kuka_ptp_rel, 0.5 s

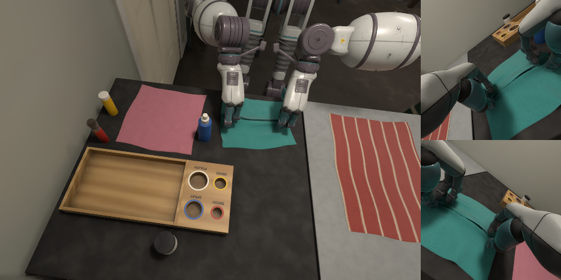R joints 10 17 -19 126 5 -77 15, 511 -113 21, 2 0 -100, 98 20 2, 23, tips 21 48 154, 30 83 155, 6 101 155. L joints 68 43 -95 126 11 -85 95, 492 63 21, 1 1 -100, -100 -6 -1, 9, tips 20 -47 154, 30 -87 155, 6 -66 152. Torso joints 525. Base. Camera 970 -109 625, -49 -7 -87, -21 98 4

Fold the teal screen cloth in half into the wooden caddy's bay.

R: PTP_REL {A1 -0.02, A2 0.01, A3 0.01, A4 0.06, A5 -0.01, A6 -0.01, A7 0.00}
R: GRIP(2.1)
R: SET_thumb({thumb_x 0.9, thumb_y 15.5, thumb_z -6.0})
R: SET_index({index_x 0.0, index_y -9.5, index_z -1.9})
R: SET_middle({middle_x 0.0, middle_y -5.9, middle_z -1.0})
L: PTP_REL {A1 0.01, A2 0.01, A3 0.00, A4 0.05, A5 -0.03, A6 -0.05, A7 0.02}
L: GRIP(0.0)
L: SET_index({index_x -0.2, index_y 10.7, index_z -1.3})
